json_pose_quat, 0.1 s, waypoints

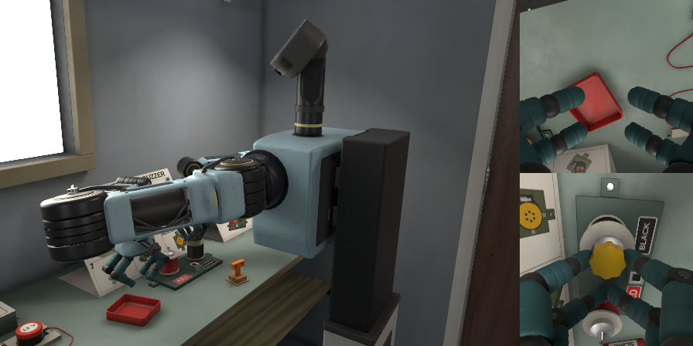R 488 -99 99, 0 0 -100, -100 -6 0, 22, tips 19 -18 130, 19 21 131, -19 5 126, -19 -5 126. L 351 242 132, 0 1 -100, 23 97 1, 32, tips 19 24 109, 19 -24 109, -19 -24 110, -19 24 109. Base. Camera -341 834 622, 51 -82 -24, -85 -53 3
{"right": {"position": [0.488, -0.099, 0.099], "rotation": [0.002, 0.728, -0.686, 0.000], "gripper": 0.022, "thumb": [0.019, -0.018, 0.130], "index": [0.019, 0.021, 0.131], "middle": [-0.019, 0.005, 0.126], "ring": [-0.019, -0.005, 0.126]}, "left": {"position": [0.351, 0.242, 0.132], "rotation": [0.001, 0.115, 0.993, 0.003], "gripper": 0.032, "thumb": [0.019, 0.024, 0.109], "index": [0.019, -0.024, 0.109], "middle": [-0.019, -0.024, 0.110], "ring": [-0.019, 0.024, 0.109]}, "base": [0.000, 0.000, 0.000]}

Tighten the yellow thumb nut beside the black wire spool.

{"right": {"position": [0.500, -0.104, 0.099], "rotation": [0.002, 0.388, -0.922, -0.001], "gripper": 0.008, "thumb": [0.019, 0.009, 0.116], "index": [0.019, -0.023, 0.104], "middle": [-0.019, -0.020, 0.108], "ring": [-0.019, 0.020, 0.109]}, "left": {"index": [0.019, -0.025, 0.108], "ring": [-0.019, 0.025, 0.109]}, "base": [0.000, 0.001, 0.000]}
